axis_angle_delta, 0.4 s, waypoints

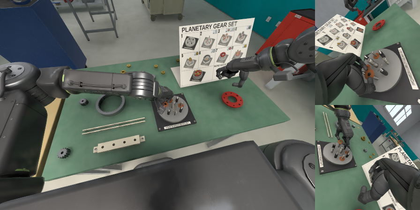R 353 -343 181, 1 0 -100, 82 58 0, 26, tips 14 13 90, 13 66 92, 5 37 62, -8 34 55, -18 33 49. L 373 -108 76, 0 0 -100, -51 86 0, 12, tips 15 -22 91, 15 -55 92, 5 -38 53, -8 -35 48, -18 -35 43. Base. Head -13 57. Camera 121 -17 478, 53 -12 -84, -22 -98 0

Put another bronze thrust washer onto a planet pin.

right position: 0.0 0.0 0.0; rotation: 0.05 0.99 -0.14 0.1; gripper: 2.6; thumb: 0.0 0.0 0.0; index: 0.0 0.0 0.0; middle: 0.0 0.0 -0.1; ring: 0.0 0.0 -0.1; little: 0.0 0.0 0.0
left position: 0.0 0.1 -0.1; rotation: -0.75 -0.65 0.13 0.2; gripper: 0.0; thumb: -0.1 -0.4 -0.2; index: 0.1 0.6 -0.2; middle: 0.0 0.0 0.0; ring: 0.0 0.0 0.0; little: 0.0 -0.1 -0.1
base: 0.0 0.0 0.0
head: 0.2 -0.1
